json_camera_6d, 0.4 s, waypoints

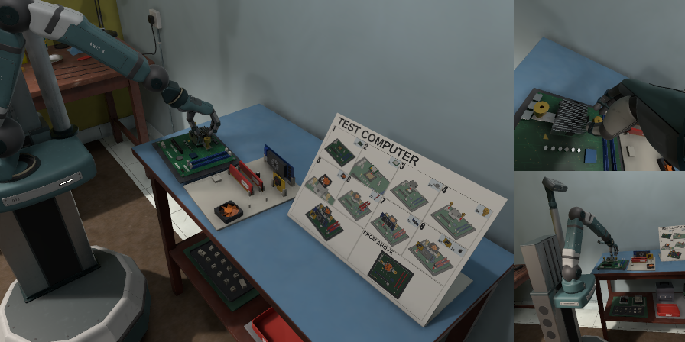R -169 -130 1270, 2 73 69, 99 -12 10, 28, tips 15 25 124, 21 68 125, 4 68 125. Base. Camera 735, 0 -81 -59
{"arm": {"position": [-0.169, -0.130, 1.270], "rotation": [-0.153, -0.678, 0.719, 0.988, -0.118, 0.099], "gripper": 0.028, "thumb": [0.015, 0.025, 0.124], "index": [0.021, 0.068, 0.125], "middle": [0.004, 0.068, 0.125]}, "base": [0.000, 0.000, 0.000]}

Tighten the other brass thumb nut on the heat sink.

{"arm": {"position": [-0.194, -0.152, 1.303], "rotation": [-0.526, -0.394, 0.754, 0.842, -0.363, 0.398], "gripper": 0.028, "thumb": [0.016, 0.025, 0.124], "index": [0.020, 0.068, 0.126], "middle": [0.004, 0.068, 0.125]}, "base": [0.000, 0.000, 0.000]}
